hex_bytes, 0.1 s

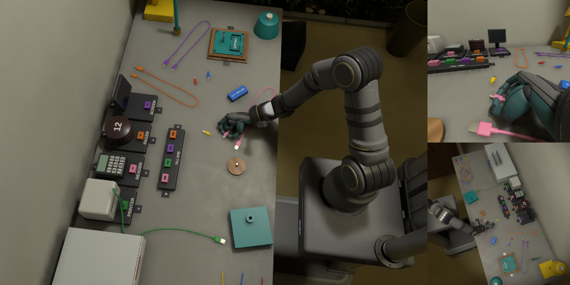R 78 1048 540, -44 71 -55, -78 0 62, 1, tips 15 29 90, 15 48 91, 6 37 53. Base. Camera 1047, 4 90 44, 100 -4 0

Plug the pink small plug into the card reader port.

8A98077748397957BDFFF800800800800800800800800800800800800
